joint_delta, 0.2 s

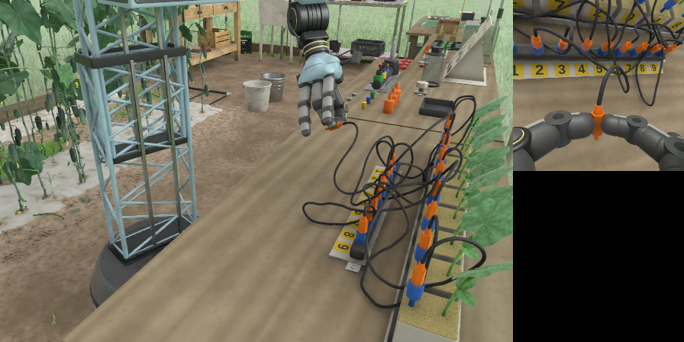R joints -18 54 6 127 45 -39 50, 639 134 150, 55 -19 -81, 18 -92 34, 5, tips 0 -16 157, 30 108 171, 0 12 160, -30 95 176. Torso joints 755. Base. Camera 1195 -617 495, -66 60 -45, 67 74 1

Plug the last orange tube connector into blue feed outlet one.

R456558526462498334598495t500518488i500500500m500470477r500500500 B500500500
